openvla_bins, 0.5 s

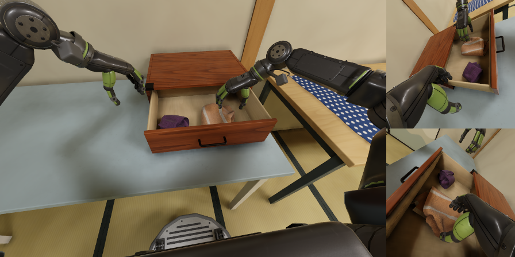R 153 -93 560, -5 66 75, -100 -7 -1, 70, tips 14 4 125, 21 89 125, 4 89 125, -13 90 122, -27 88 109. L -198 -103 429, 0 65 76, -70 54 -47, 66, tips 15 -6 125, 21 -87 126, 4 -87 125, -13 -87 122, -28 -90 109. Base. Head -8 49. Camera 464, 0 -65 -76

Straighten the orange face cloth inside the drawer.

71 137 126 127 118 116 186 128 128 128 128 128 128 128 128 128 128 128 128 128 128 128 128 128 128 128 128 128 176 128 128 128 128 128 128 128 128 128 128 128 128 128 128 128 128 128 128 128 128
